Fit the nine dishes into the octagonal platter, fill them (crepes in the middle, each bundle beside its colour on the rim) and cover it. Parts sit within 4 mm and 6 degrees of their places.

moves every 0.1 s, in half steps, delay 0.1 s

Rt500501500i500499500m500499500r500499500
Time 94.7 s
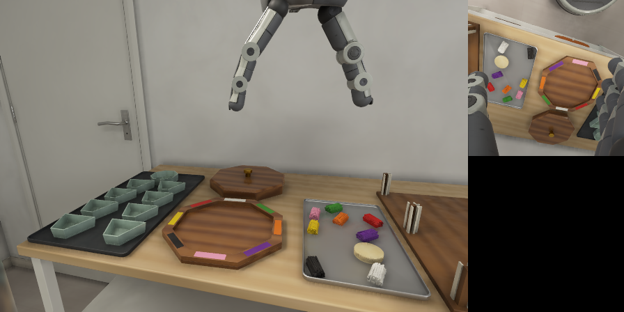C516 R523504348500600500400500503152t500408676i530590678m500590678r470590678e468401273

Rt500509500i500491500m500491500r500491500
R500502500t500512500i500488500m500488500r500488500
R500504500t500511500i500489500m500489500r500489500
Rt500508499i500490499m500490499r500490499
Rt500507499i500489499m500489499r500489499
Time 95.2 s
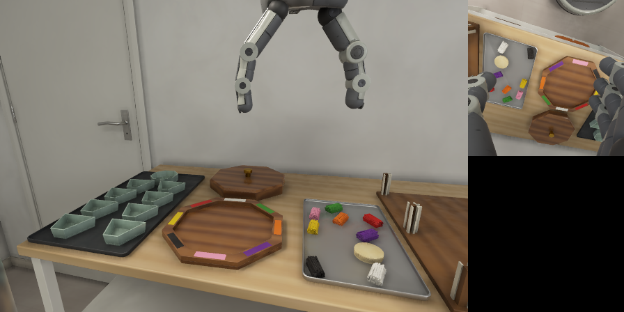C516 R523505348500600500400500503133t500420677i530576679m500576679r470576679e469401273

Rt500507499i500489499m500489499r500489499
Rt500507500i500488500m500488500r500488500
Rt500507500i500487500m500487500r500487500
Rt500508500i500487501m500487501r500487501
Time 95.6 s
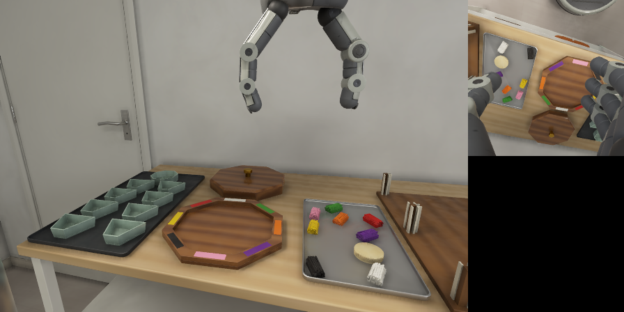C516 R523505348500600500400500503111t500428676i530562678m500562678r470562678e469401273

Rt500509500i500488500m500488500r500488500
Rt500510500i500488500m500488500r500488500 B505500501
Rt500510500i500488500m500488500r500488500 B517500502
Rt500511500i500488500m500488500r500488500 B532500505
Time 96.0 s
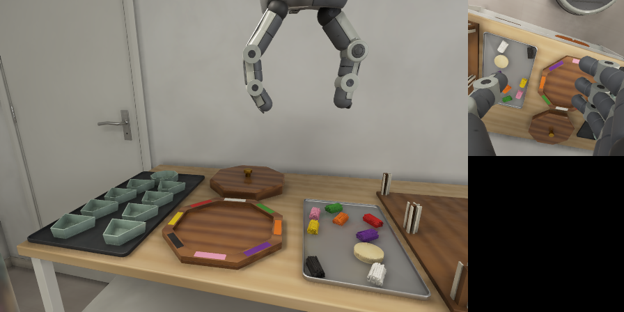C516 R522504351500600500400500503087t500437676i530548678m500548678r470548678e468401276

Rt500511500i500488500m500488500r500488500 B545500507
Rt500511500i500488500m500488500r500488500 B554500508
Rt500511500i500488500m500488500r500488500 B557500509
Rt500512500i500488500m500488500r500488500 B555501509
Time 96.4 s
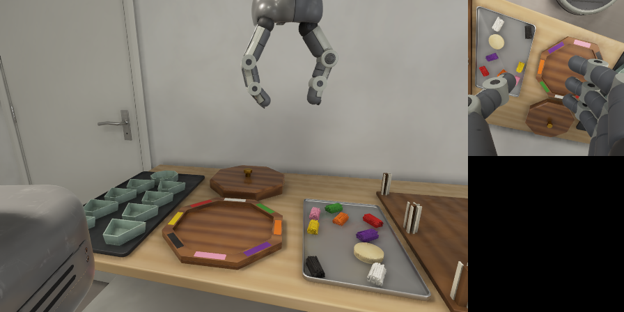C516 R521505376500600500400500501062t500449676i530534678m500534678r470534678e468401299

Rt500512500i500488500m500488500r500488500 B548501508
Rt500512500i500488500m500488500r500488500 B538500504
Rt500512500i500495500m500495500r500495500 B525500502
Rt500513500i500495500m500495500r500495500 B511500501
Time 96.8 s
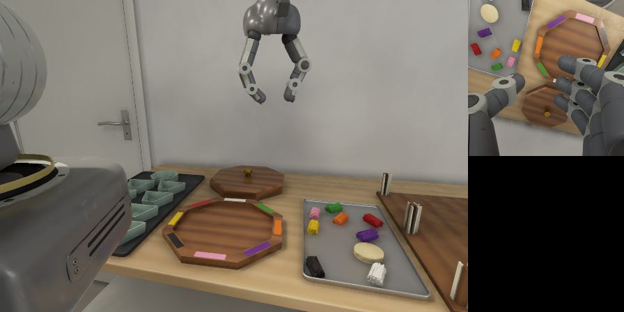C516 R519505395500600499400500499036t500462676i530521678m500521678r470521678e468401317

Rt500513500i500497500m500497500r500497500
Rt500513500
Rt500503499
Rt500511496i500493498m500493498r500493498
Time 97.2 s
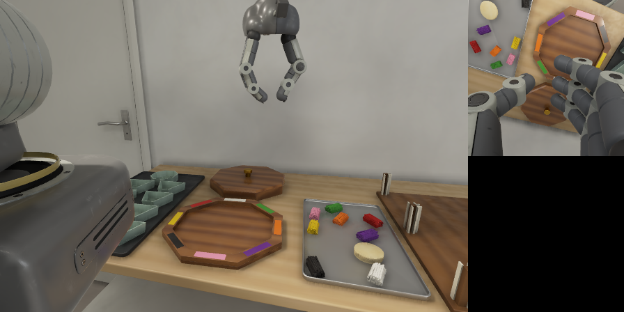C516 R519505395500600500400500499020t500475676i530518678m500518678r470518678e468401317

Rt500503500i500499500m500499500r500499500
Rt500510497i500495498m500495498r500495498
Rt500500502i500503501m500503501r500503501
Rt500502500i500500499m500500499r500500499
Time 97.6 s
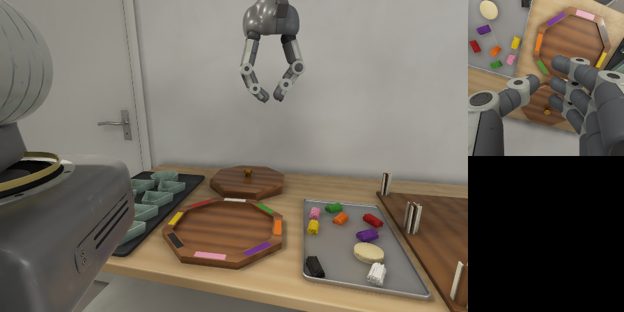C516 R519505395500600500400500499010t500481674i530515677m500515677r470515677e468401317

Rt500506498i500497499m500497499r500497499
R498498501500502500500t500500501i500502501m500502501r500502501
R494490509500508500500
R485480519500520500500
R467482539500540500500
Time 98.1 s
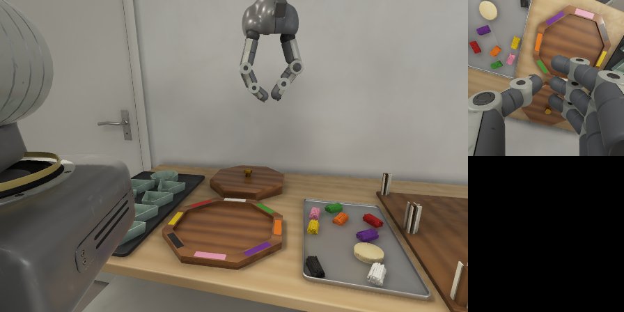C516 R518503396500600500400500504012t500482675i530517678m500517678r470517678e467401318

R452486558500558500500
R448492567500568500500
R447494569500570500500
R446496567500570500500
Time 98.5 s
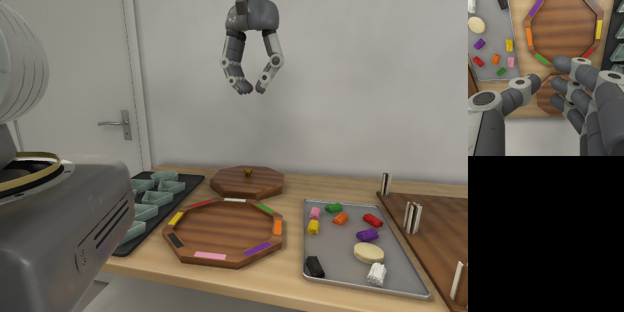C516 R507500409500600500412500547013t500481676i530517678m500517678r470517678e468402324

R446498567500570500500
R445498568502570501500
R445498568502570501500
R446500567502570501500
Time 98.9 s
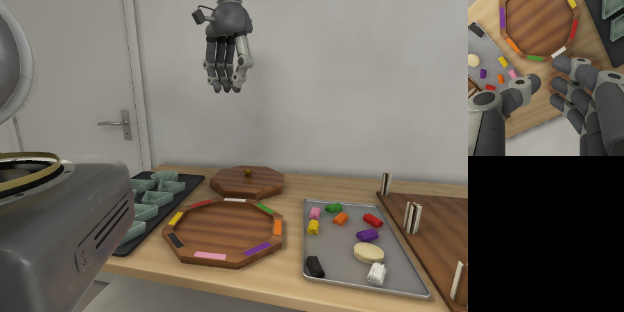C516 R495500424500600500448500586013t500481676i530517678m500517678r470517678e469405334

R446500567502570501500
R445500568500570500500e502520550
R446500567500570500500e501522552
R446500567502570501500
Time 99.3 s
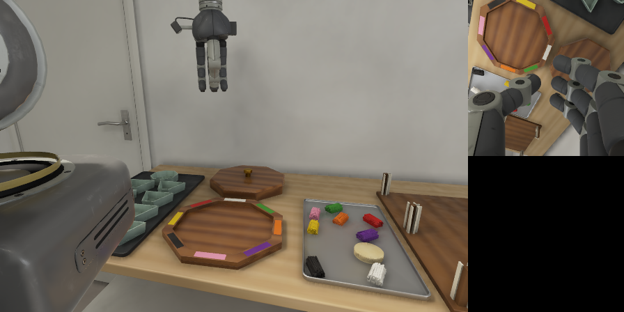C516 R483500439500600499500501600013t500481676i530517678m500517678r470517678e469410345

R446500567502570501500
R445502568502570501500
R445504568500570500500
R446510567501570498500
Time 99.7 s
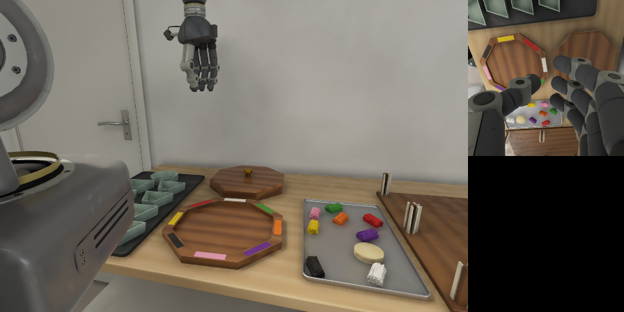C516 R470500454500600499552501586013t500481676i530517678m500517678r470517678e465416359

R446520567502570499500
R446532567502570501500
R448544567502570501500
R450560564502566501500e476556560
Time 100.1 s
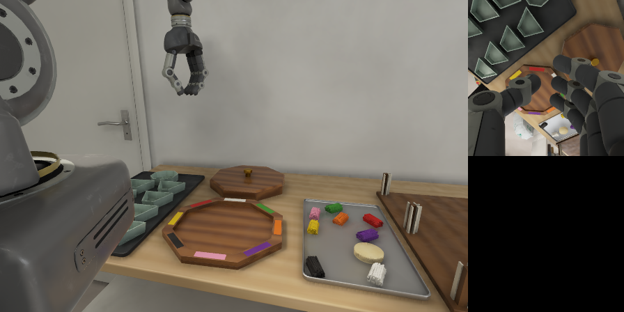C516 R458505469500600499588501547013t500481676i530517678m500517678r470517678e458426373

R452572558502560499500e477558556
R460582552502552499500
R466588545502546501500
R474596535502538501500
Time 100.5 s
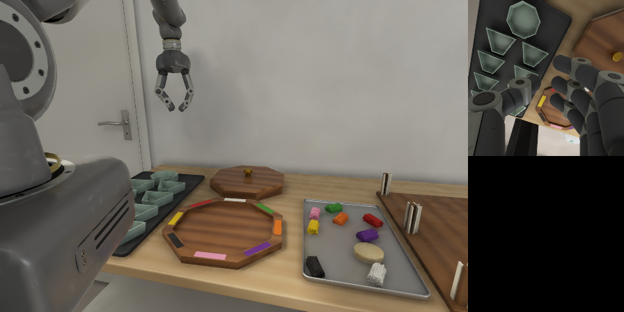C516 R448522481500600499600500504013t500481676i530517678m500517678r470517678e453440385

R478600527502530501500
R484602523502522501500
R487604519502518501500
R491606512502514501500
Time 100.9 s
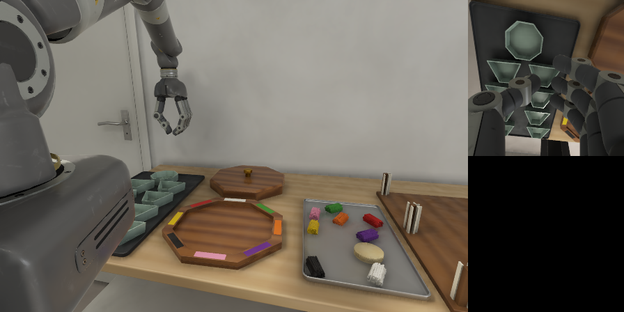C516 R443544487500600499598500483013t500481676i530517678m500517678r470517678e449453393

R496606509502510501500
R498604506502506501500e508552518
R499596504502504501500e509548515
R499570502
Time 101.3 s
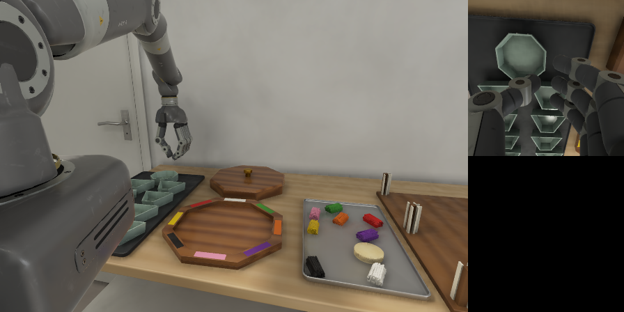C516 R442568489500600499597500475013t500481676i530517678m500517678r470517678e449466398

R500542500
R502518501
hold
hold
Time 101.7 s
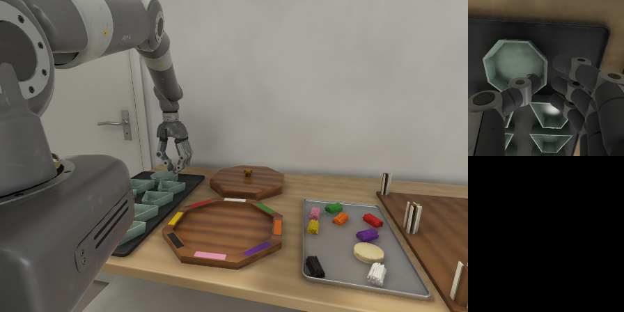C516 R442576489500600500597500475013t500481676i530517678m500517678r470517678e449469399

hold
R500510500
R500522500
R500532500
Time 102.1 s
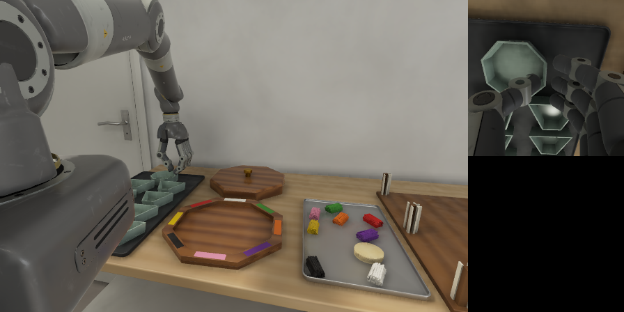C516 R442578489500600500597500475013t500481676i530517678m500517678r470517678e449470399

R500532500t500504500i500495500m500495500r500495500
R500524500t500505500i500494500m500494500r500494500
R500514500t500505500
Rt500505500i500494500m500494500r500494500
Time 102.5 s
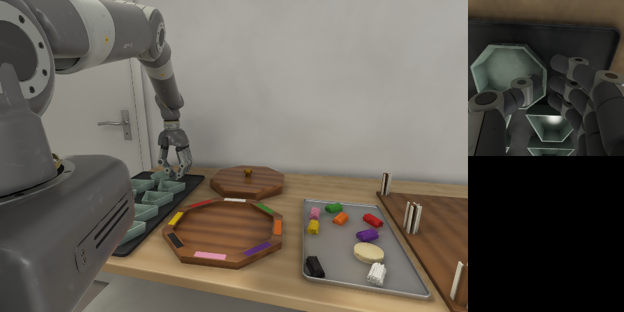C516 R442584489500600500597500475005t500484676i530513678m500513678r470513678e449474400

Rt500505500i500494500m500494500r500494500
Rt500505500
Rt500505498i500497499m500497499r500497499
Rt500515492i500494496m500492495r500494496
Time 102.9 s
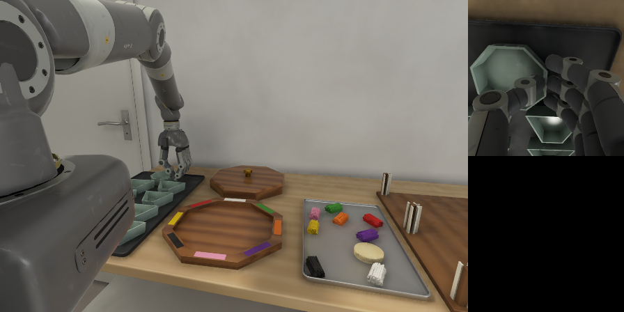C516 R442584489500600500597500475000t500487677i530507678m500510679r470507678e449474400

Rt500524487i500489494m500486493r500489494
Rt500525485i500489494m500484492r500488494
Rt500524486i500490495m500482492
R500498500
R500490500
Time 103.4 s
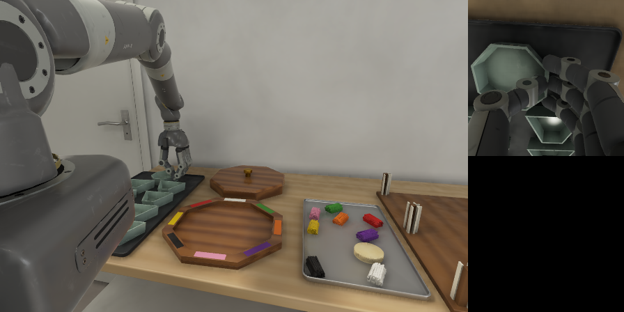C516 R442584489500600500597500475000t500490675i530504676m500510678r470505676e449474400

R500478500
R501452496500498500500
R507432489500494500500
R527440461500476500500
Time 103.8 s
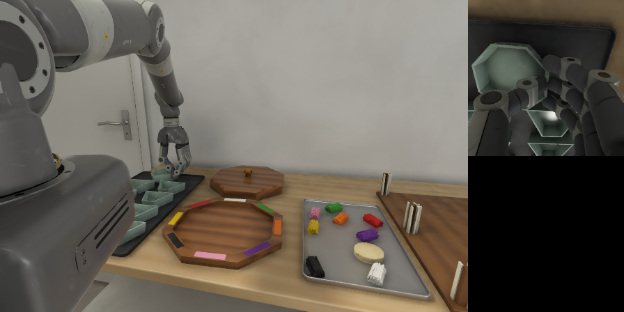C516 R442576489500600500597500476000t500490675i530504676m500510678r470505676e450466398

R546464433500458500500e556412461
R558482420499448502500
R560490419499446502500
R556494418500448500500
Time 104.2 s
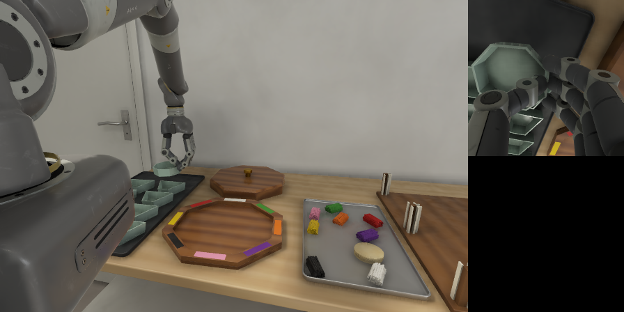C516 R453569474500600501600500508000t500490675i530504676m500510678r470505676e463448388

R556496418498448499500
R558498418498448501500
R560500419498448501500
R558500418498448501500
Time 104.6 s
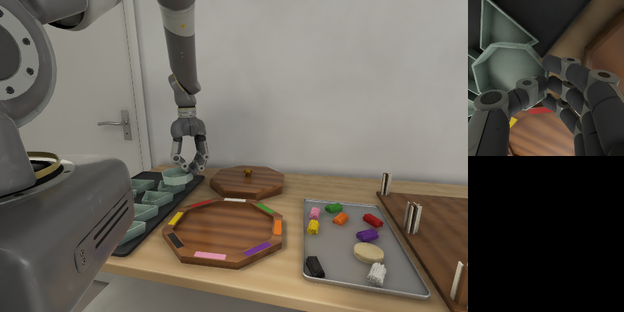C516 R465569456500600501588500547000t500490675i530504676m500510678r470505676e474437377

R556500418498448499500m500481491r500490496e553472448
R556500418498448499500
R558500418498448501500
R558502420498448501500
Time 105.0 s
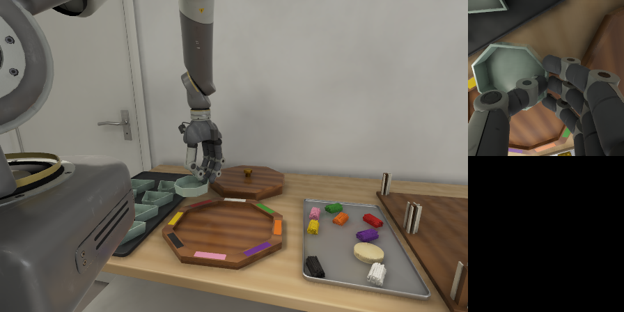C516 R478569438500600500562500578000t500490675i530504676m500510678r470505677e485431365

R558504420498448499500
R555508423498450499500
R547512431498456501500
R532514455498472501500
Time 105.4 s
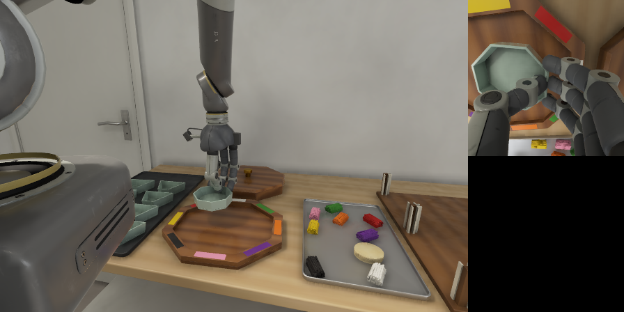C516 R491571421500600500527500596000t500490675i530504676m500510678r470505677e493427354

R516514477498486499500
hold
hold
hold
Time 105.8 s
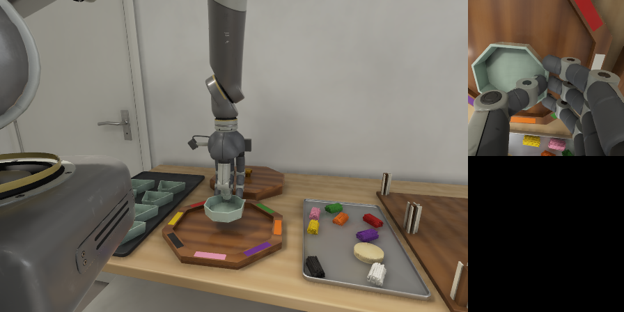C516 R494573416500600499517501599000t500490675i530504676m500510678r470505677e494428353

hold
R500508500496500499500
R500516500
R500524500496500501500
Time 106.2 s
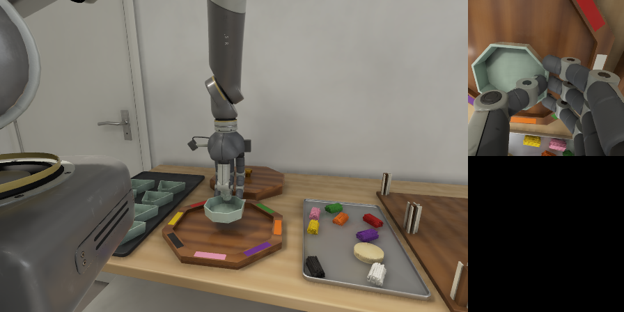C516 R494575416500600498517502598000t500490675i530504676m500510678r470505677e494429355

R500526500e513520514
R500528500e511518513
R500528500t500518491i500493497m500485493r500493497e507516514
R498522499t500506497i500498499m500495498r500498499e503512511
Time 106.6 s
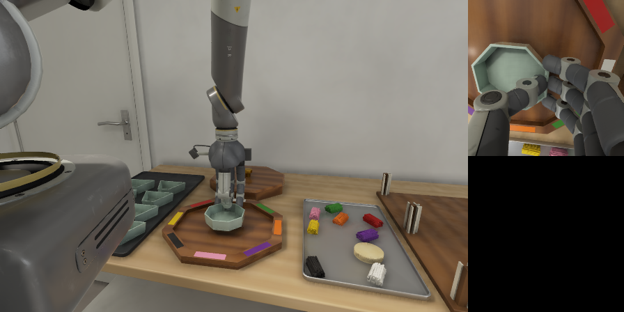C516 R494581416500600496517504598000t500490675i530504676m500510678r470505677e496434358

R498514499t500499500i500501500m500501500r500501500e502508507
R500506500t500498500i500502500m500502500r500502500
Rt500497500i500503500m500503500r500503500
Rt500496500i500504500m500504500r500504500
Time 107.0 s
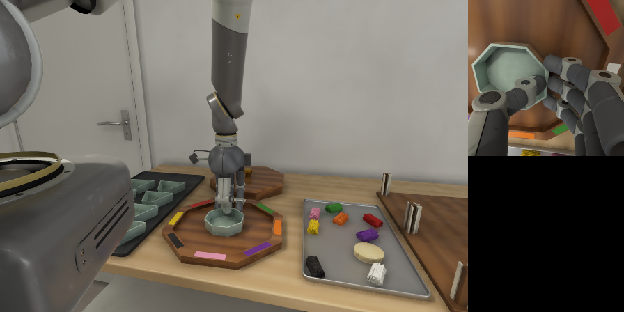C516 R494583416500600496517504598002t500488675i530506676m500512678r470507677e497435359

Rt500492500i500510501m500506500r500511501
Rt500494501m500504500r500509501
Ri500508502
R500498500
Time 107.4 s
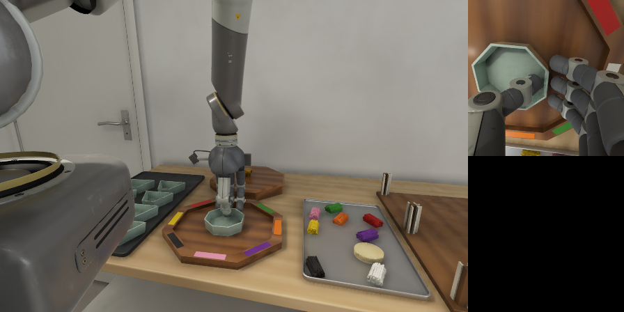C516 R494583416500600496517504598013t500481676i530515677m500517678r470516678e497435359

R495482505
R488466513502502499500
R465462539
R443466562500502500500
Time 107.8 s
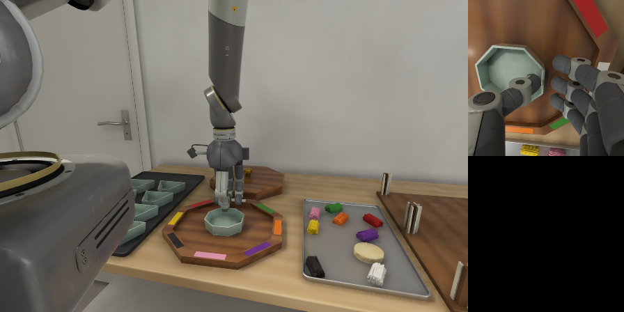C516 R490577420500600498518502598013t500481676i530517678m500517678r470517678e494432359

R430478579500504500500
R427488582
R425494582502502501500e469528550
R425498582502504501500e469532548
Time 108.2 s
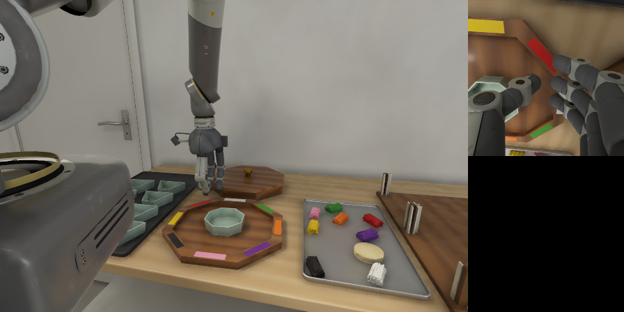C516 R474574438500600498520502598013t500481676i530517678m500517678r470517678e486436370

R428500580502504501500
R427500582
R427500582502502501500
R428502580504504501500
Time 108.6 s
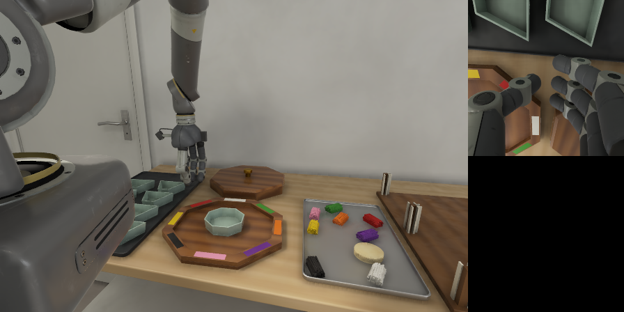C516 R458574456500600498523502597013t500481676i530517678m500517678r470517678e476444381

R430504579
R433506574502502499500
R451508553502502499500
R474508530
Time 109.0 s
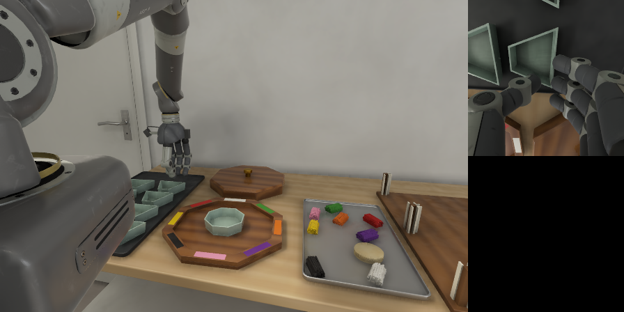C516 R444575471500600499525501597013t500481676i530517678m500517678r470517678e465454391

R493504513
hold
hold
hold
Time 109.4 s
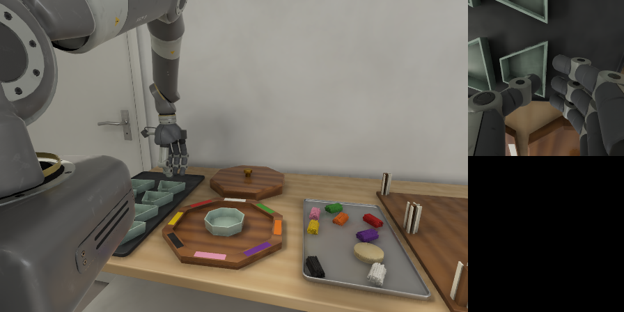C516 R442576473500600500525500597013t500481676i530517678m500517678r470517678e464456391

R500510500
R498522499
R498532499e509520506
R498534499t500504500i500496500m500495500r500496500e508524508
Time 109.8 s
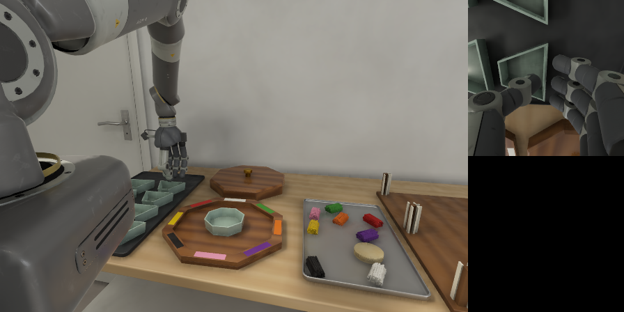C516 R442580473500600500525500597013t500481676i530517678m500517678r470517678e465458393

R501526498t500505500i500495500r500495500e501514504
R500516500t500505500i500495500m500494500r500495500
R500504500t500505500i500495500m500494500r500495500
Rt500505500i500495500m500494500r500495500
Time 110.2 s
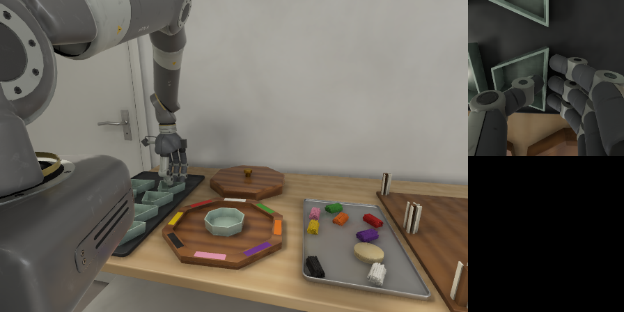C516 R442584473500600500525500597003t500486676i530512678m500512678r470512678e465461393

Rt500505500i500495500r500495500
R500500500t500505498i500498499m500497499r500498499
Rt500515492i500493496m500492495r500493496
Rt500525486i500488494m500487493r500488494
Rt500526484i500486493m500485492r500487493
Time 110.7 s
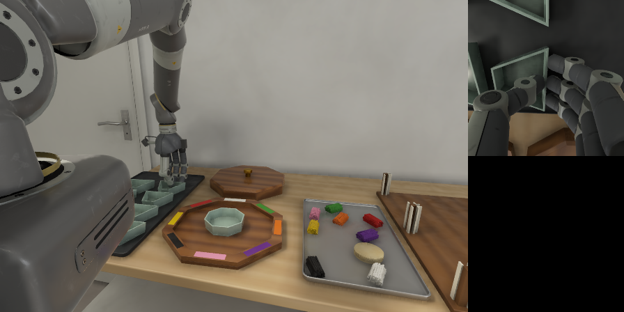C516 R442584473500600500525500597000t500488676i530510678m500509678r470509678e465461393

Rt500526485i500486494m500485493r500486494
R500498500
R500490500t500525486
R503476497
R518454488
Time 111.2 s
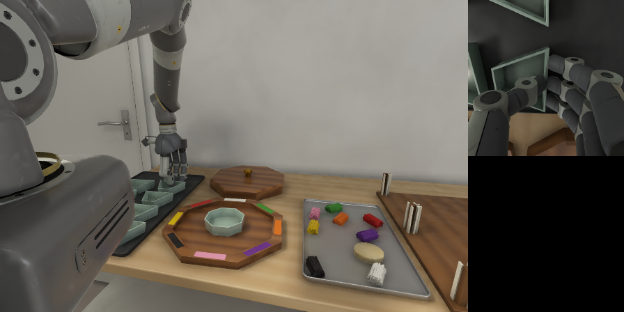C516 R442583473500600500525500597000t500489675i530509677m500509678r470509677e465459393

R535440476
R562450460
R580472444499498502500
R590486439
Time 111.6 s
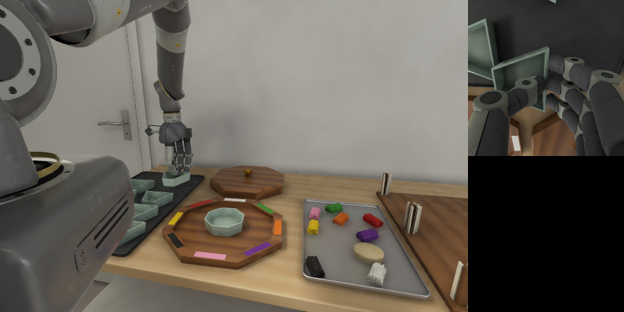C516 R452572466500600500525500597000t500489675i530509677m500509678r470509677e473447384

R592492439498498501500e560470453
R590498441498498499500e557476455
R590500441498496499500
R590500439
